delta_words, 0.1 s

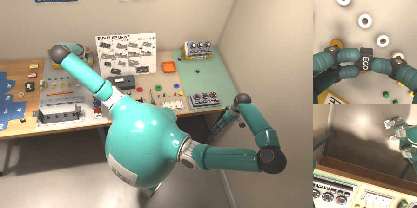R 449 972 524, 0 100 -1, -83 0 -55, 126, tips 0 -75 146, 12 74 147, -12 74 147. L -407 1143 970, 1 100 -2, -58 -1 -81, 12, tips 0 16 129, 12 -13 130, -12 -13 130. Base. Camera 1217, 7 83 55, 100 -8 0

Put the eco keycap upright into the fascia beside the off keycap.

R right 0i500500500m500500500 L right 56 up 4 near 3 tipnear 1 cw 9 close 12t500496498i500503498m500503499 B500500500
